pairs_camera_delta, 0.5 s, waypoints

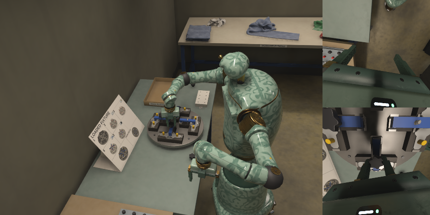R 65 108 1792, 9 79 60, 100 -7 -6, 34. L 198 344 1305, 9 79 60, 94 13 -31, 110. Base. Camera 2126, -9 -79 -61

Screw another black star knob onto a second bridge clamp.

R: position x=+2 y=+0 z=+0 rotation rx=+2.2 ry=+18.9 rz=+14.4 grip=-10 | L: position x=+1 y=+0 z=+0 | base forward=+0 left=+0 turn_left=+0.0
